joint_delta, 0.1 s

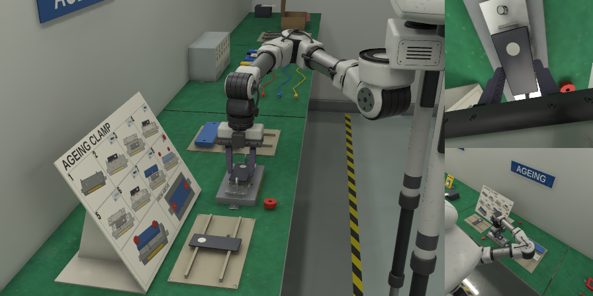R joints 52 99 -88 132 -81 85 -11, 582 89 55, -1 1 -100, -100 -1 1, 46. Torso joints 561. Base. Camera 361 1310 657, 20 -89 -40, -98 -21 -2

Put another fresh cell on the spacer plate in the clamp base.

R499496491501491496501495 B500500500
